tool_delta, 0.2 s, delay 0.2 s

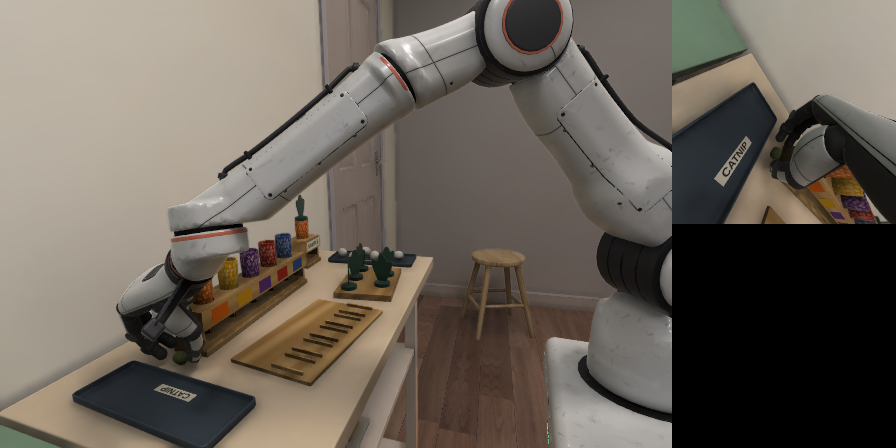R -276 313 587, 5 90 43, -94 -11 33, 36, tips 22 39 176, 33 96 177, 9 95 177, -14 58 93, -31 56 84. Base. Camera 1103, -1 19 98, 100 4 0

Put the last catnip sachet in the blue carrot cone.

R501500506500500500494t500503500i500496500m500496500r500499500l500500501 B500500500
